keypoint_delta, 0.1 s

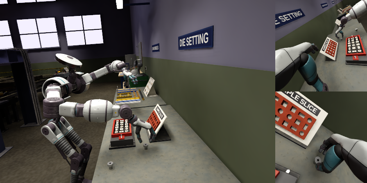R 11 579 1064, 0 100 0, 100 0 5, 45, tips 21 26 153, 33 91 154, 9 91 154. L -100 311 1705, 12 98 -15, -64 19 75, 119, tips 21 37 138, 30 -152 138, 5 -152 139. Base. Camera 1497, -2 22 98, 100 8 0

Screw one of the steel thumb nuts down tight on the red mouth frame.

R499504500504501500495501499t500503500i500499500m500498500 L500500500499500500499501500t500500500i500500499m500500500 B500500500
